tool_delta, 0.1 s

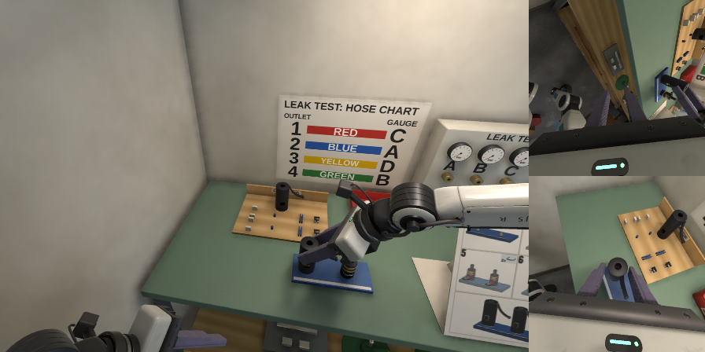R 110 466 379, -47 81 34, 59 0 80, 54. L -91 506 182, 53 78 34, 32 -55 77, 35. Base. Camera 553, 0 56 83, 100 0 0

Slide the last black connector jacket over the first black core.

R510499476500500500500 L500500500 B500500500
